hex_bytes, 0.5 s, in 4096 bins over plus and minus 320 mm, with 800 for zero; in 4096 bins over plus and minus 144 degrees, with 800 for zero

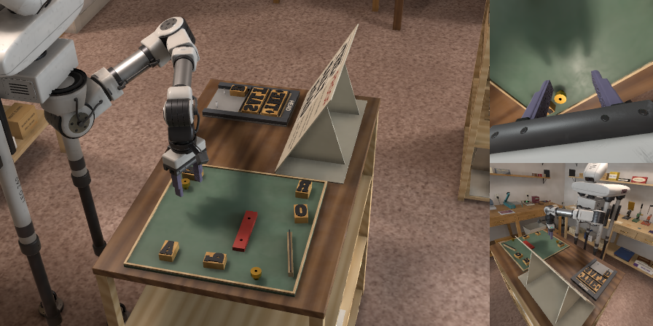R -200 1153 1404, 1 100 0, -64 1 -77, 62. Base. Camera 1226, -3 61 79, 100 5 0

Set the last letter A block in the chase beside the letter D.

986B4080D7FB7FF7056FE800800800
